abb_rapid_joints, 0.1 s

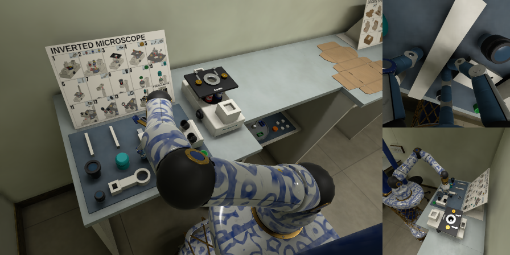R joints -81 64 -70 111 72 63 66, 428 231 25, 0 1 -100, 5 -100 -1, 31, tips 0 -50 147, 9 5 147, -8 5 147. Torso joints 578. Base. Camera 11 409 754, 50 -37 -78, -44 -89 14
MoveAbsJ [-81.4,64.5,-69.5,111.3,71.7,63.3,66.4], vmax, fine, tool0;
g_MoveTo 30.8;
Set_thumb [0.0,-50.5,146.9];
Set_index [8.6,5.2,147.0];
Set_middle [-8.2,5.0,146.9];
Set_torso [578.3];
Set_base [0.0,0.0,0.0];

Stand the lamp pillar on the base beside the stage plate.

MoveAbsJ [-81.3,64.6,-69.2,111.3,72.0,63.0,66.2], vmax, fine, tool0;
g_MoveTo 31.0;
Set_thumb [0.0,-50.1,146.7];
Set_index [9.1,5.5,147.1];
Set_middle [-8.1,5.0,146.9];
